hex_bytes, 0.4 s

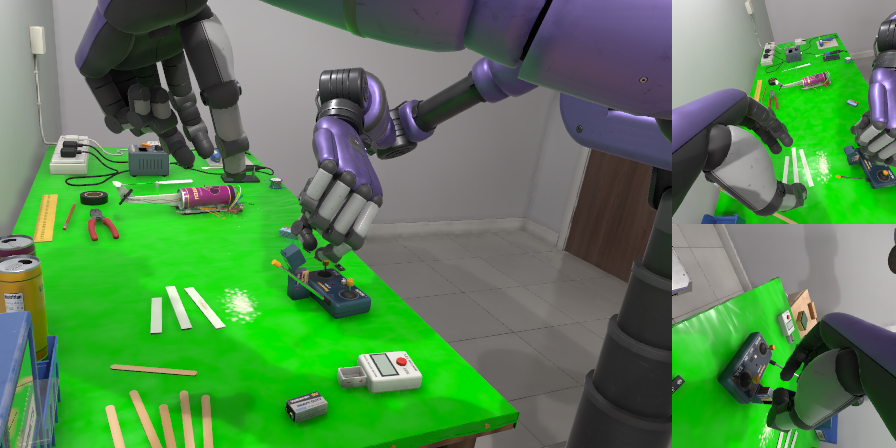R -7 360 848, -44 85 -29, 52 -3 -85, 4, tips 29 60 196, 30 104 198, 11 76 129, -17 70 115, -38 69 103. L -143 154 655, 29 93 21, 66 -4 -75, 73, tips 27 -32 217, 41 -131 219, 11 -132 219, -17 -71 115, -37 -68 104. Camera 443, 3 33 94, 99 -10 0

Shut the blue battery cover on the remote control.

5C87E37A190D86C7E3FFF80282280180F7CA804800800800800800800800800800800800800800800800913800800800800800800800800800800800800800800800
